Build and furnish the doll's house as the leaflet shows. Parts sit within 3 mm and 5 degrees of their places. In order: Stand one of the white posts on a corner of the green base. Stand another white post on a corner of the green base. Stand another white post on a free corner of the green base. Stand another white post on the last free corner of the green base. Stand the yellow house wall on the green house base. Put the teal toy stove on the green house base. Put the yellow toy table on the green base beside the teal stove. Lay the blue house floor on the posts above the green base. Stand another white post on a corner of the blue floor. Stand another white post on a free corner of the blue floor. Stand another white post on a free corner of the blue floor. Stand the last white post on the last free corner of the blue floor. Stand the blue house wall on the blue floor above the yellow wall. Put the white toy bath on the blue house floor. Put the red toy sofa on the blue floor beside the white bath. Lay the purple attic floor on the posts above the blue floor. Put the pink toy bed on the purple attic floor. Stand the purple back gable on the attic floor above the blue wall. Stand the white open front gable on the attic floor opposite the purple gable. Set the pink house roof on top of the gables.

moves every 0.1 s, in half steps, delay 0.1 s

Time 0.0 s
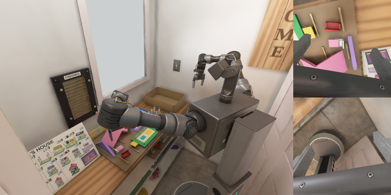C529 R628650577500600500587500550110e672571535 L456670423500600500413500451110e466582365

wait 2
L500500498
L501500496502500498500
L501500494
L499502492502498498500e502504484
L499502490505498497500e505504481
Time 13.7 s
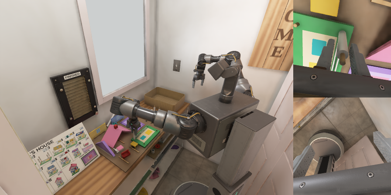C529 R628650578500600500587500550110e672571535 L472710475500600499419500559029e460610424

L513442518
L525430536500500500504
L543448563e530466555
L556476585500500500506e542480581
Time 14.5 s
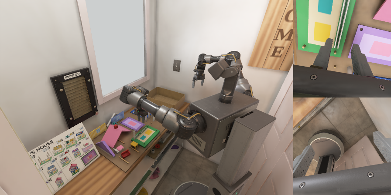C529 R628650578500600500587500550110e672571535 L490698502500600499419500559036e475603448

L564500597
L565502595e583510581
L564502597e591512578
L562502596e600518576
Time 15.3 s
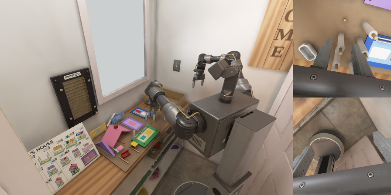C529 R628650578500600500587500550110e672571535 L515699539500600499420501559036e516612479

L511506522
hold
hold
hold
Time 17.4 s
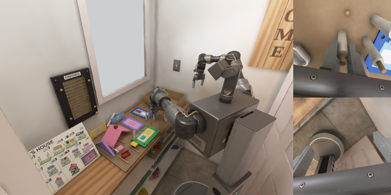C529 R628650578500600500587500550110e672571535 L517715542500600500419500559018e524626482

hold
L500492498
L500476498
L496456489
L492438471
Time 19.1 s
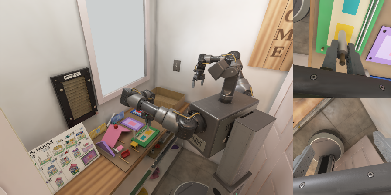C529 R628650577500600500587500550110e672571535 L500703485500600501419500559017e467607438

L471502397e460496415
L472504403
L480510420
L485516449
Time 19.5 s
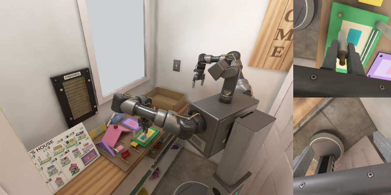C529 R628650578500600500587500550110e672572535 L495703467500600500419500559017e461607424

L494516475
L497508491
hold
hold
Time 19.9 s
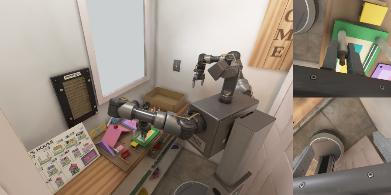C529 R628650578500600500587500550110e672571534 L493706460500600500419500559017e458609418

hold
hold
L502504500
L502508502
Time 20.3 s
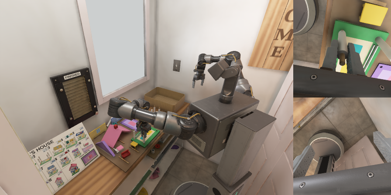C529 R628650577500600500587500550110e672571534 L493706460500600500419500559017e458609418

L502510500
L500510500
L500510500
L500510500
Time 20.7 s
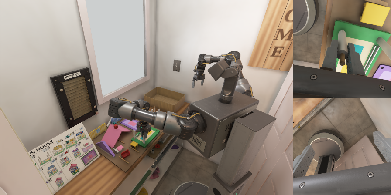C529 R628650578500600500587500550110e672571534 L493708460500600500419500559017e458611419

L500510500
L500510500
L500510500
L500510498
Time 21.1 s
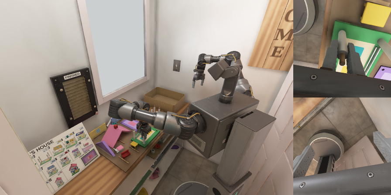C529 R628650578500600500587500550110e672571534 L493710460500600500419500559017e458612419

hold
hold
L500500500
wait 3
L500500500500500500512
hold
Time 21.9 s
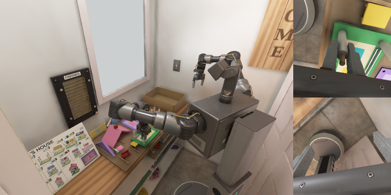C529 R628650578500600500587500550110e672571534 L493711460500600500419500559017e458613419

hold
hold
L500498500
L500486500
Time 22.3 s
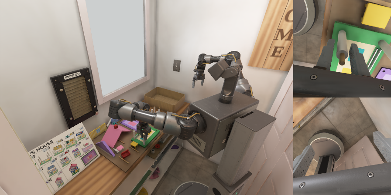C529 R628650578500600500587500550110e672571534 L493711460500600500419500559029e458613419

L502468502
L507448509500504500500
L515436520500510500503
L531444539500520500500e520454539
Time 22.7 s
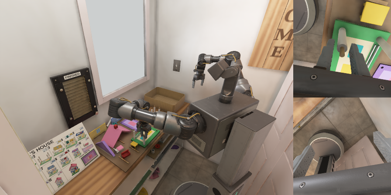C529 R628650577500600500587500550110e672571534 L494703461500600500420500560029e459607420

L540464557500530500505
L547482568500536500500
L550494570500536500500
L550498570500536500500
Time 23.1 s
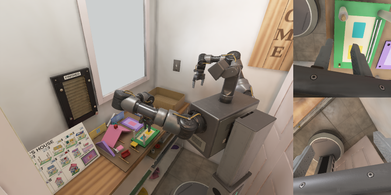C529 R628650577500600500587500550110e672571535 L501697471500600500432500574034e464602430

L550498570500536500500
L548498568500536500500e550492572
L548498568500536500500
L550496570500536500500
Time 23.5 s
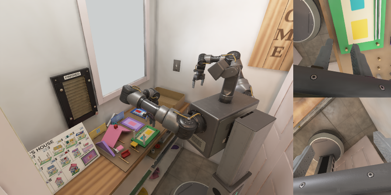C529 R628650577500600500587500550110e672571535 L512696487500600500457500590034e476601449

L550496570500536500500
L548496568502536498500
L548498570502536498500
L548498568500536500500
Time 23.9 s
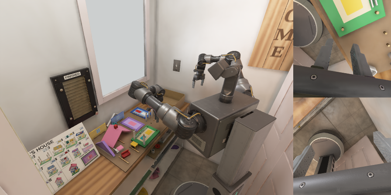C529 R628650578500600500587500550110e672571535 L522696500500600499479501598034e485601458

L550496570500536500500e571494553
L548496568502536500500e570494547
L545496565502534500500e569492541
L535498550502526500500e558498533
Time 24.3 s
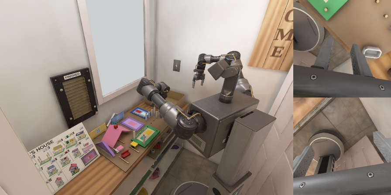C529 R628650578500600500587500550110e672571535 L533695516500600499508501600034e503600471

L525498534502518500500
L513500518500510500500
L503500507
hold
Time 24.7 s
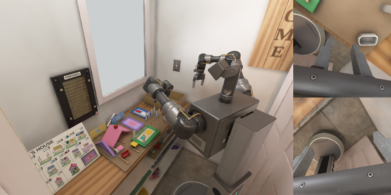C529 R628650578500600500587500550110e672571535 L538695522500600499519500598034e509600474

hold
hold
B504500501
B514500504
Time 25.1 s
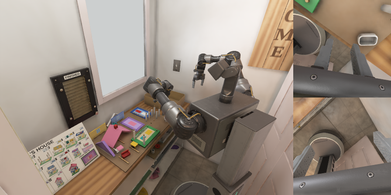C529 R628650578500600500587500550110e672571535 L538695522500600499519501598034e508600474

B528500508
B541500513
B551501516
B556501518
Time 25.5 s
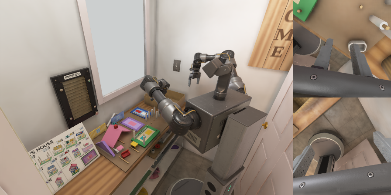C529 R617650589500600501585500552110e665571545 L528694531500600500516500599034e502600481

B556501516
B551501514
B542501512
B530500508
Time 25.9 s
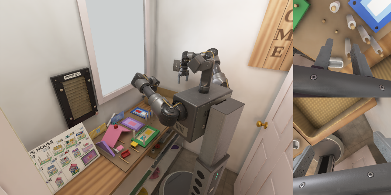C529 R595651610501600500583500556110e645571568 L509695548500600499511501599034e486600496

B517500504
hold
hold
L503496494502500500500
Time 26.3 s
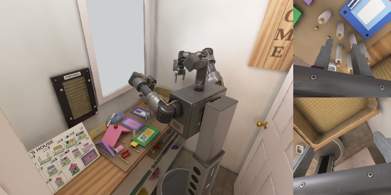C529 R590651615501600500582500557110e638571576 L505695552500600499510501599034e480600501

hold
hold
hold
hold
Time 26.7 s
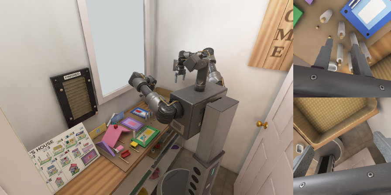C529 R590651615500600500582500557110e638571576 L505695552500600500510500599034e480600501

hold
hold
hold
L498506500500510500500
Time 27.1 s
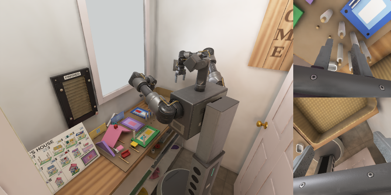C529 R590650614500600500582500557110e638571576 L505695551500600500510500599034e480600501

L498512500500522500500
L498516500500528500500
L498516500500528500500
L496516497500524500500
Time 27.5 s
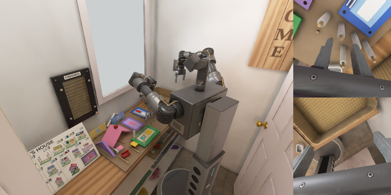C529 R590650614500600500582500557110e638571575 L505697551500600500525500597034e480601501

L496516499500518500500
L498510500500510500500
hold
hold
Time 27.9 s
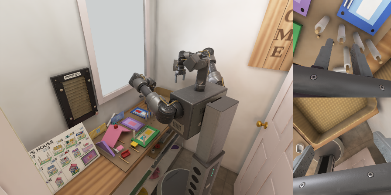C529 R590650614500600500582500557110e638571576 L504700551500600500536500593034e481602501

hold
hold
L498510498
L500524498
L500542498
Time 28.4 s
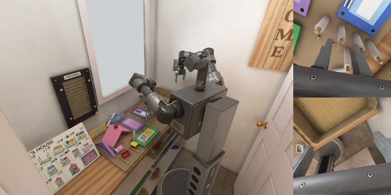C529 R590650614500600500582500557110e638571576 L504701551500600500536500593034e480603501

L500554498
L500552498
L500544498
L500532500
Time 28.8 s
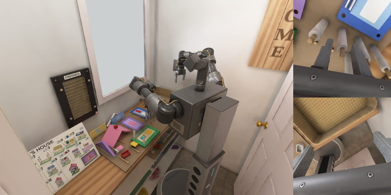C529 R590650614500600500582500557110e638571576 L504712551500600500536500593034e481611503

L500520498
L500510500
hold
L500500500
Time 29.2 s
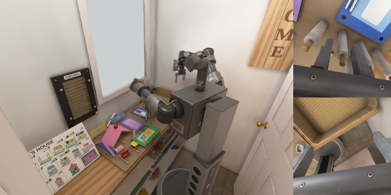C529 R590650614500600500582500557110e638571576 L504715551500600500536500593034e481614503

L500498500500500500475
hold
hold
hold
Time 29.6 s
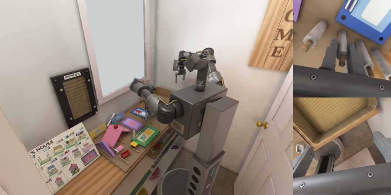C529 R590650614500600500582500557110e638571576 L504715551500600500536500593017e481613503

L500498498
L500484498
L500464500
L500436500e499448492
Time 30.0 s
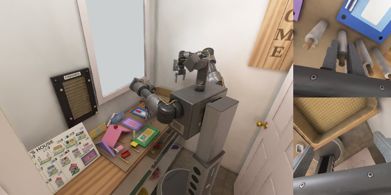C529 R590650614500600500582500557110e638571575 L504712551500600500536500593017e481611503

L500414498
L499400490
L498400475
L496414447
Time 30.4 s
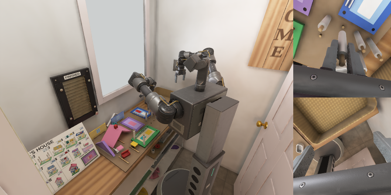C529 R590650614500600500582500557110e638571575 L504692549500600500536500593017e478597498

L492442420
L488476401e442466441
L490504393
L491532398
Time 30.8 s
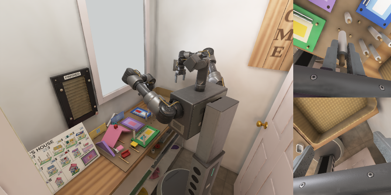C529 R590650614500600500582500557110e638571576 L502685533500600500536500593017e470589490

L492552406
L494572430
L497580455
L499568478
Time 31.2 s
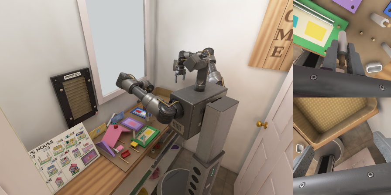C529 R590650614500600500582500557110e638571575 L501697516500600500536500593017e460595483

L499548492
L500524498
hold
L500500500
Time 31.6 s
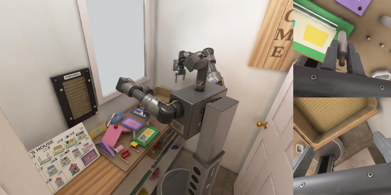C529 R590650614500600500582500557110e638571575 L501706514500600500535500593017e459604484

hold
hold
L500502500
L498506502
L498508502e502498502
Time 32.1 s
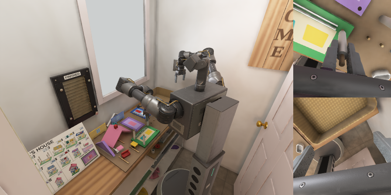C529 R590650614500600500582500557110e638571575 L501706514500600500536500593017e459604484

L500510500
L500510500
L500510500
L500510500
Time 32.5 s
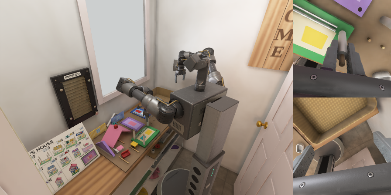C529 R590650614500600500582500557110e638571575 L500708514500600499536500593017e459605485

L500510500
L500510500
L500510500
hold
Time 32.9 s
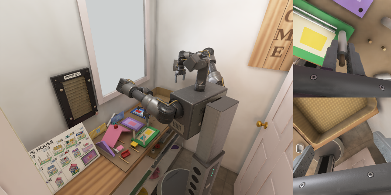C529 R590650614500600500582500557110e638571575 L500710514500600500536500593017e459606485

hold
L500500500
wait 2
L500502498
L500504498500500500512
hold
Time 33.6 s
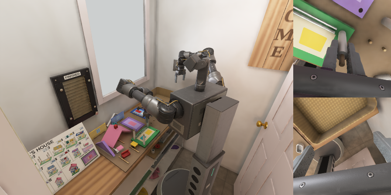C529 R590650614500600500582500557110e638571576 L500711514500600500536500593017e459607485

hold
hold
L500496500
L500486498
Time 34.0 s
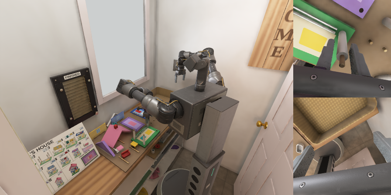C529 R590650614500600500582500557110e638571576 L500711514500600500536500593029e459608485

L500470498
L500446500
L502424502
L508410511500502500500
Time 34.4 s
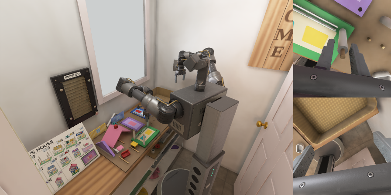C529 R590650614500600500582500557110e638571575 L500705514500600500535500594029e459603484

L515412522500506500503e519430493
L529438549500518500500e539450520
L544468571500528500503e556476545
L550502582500534500500e562504560
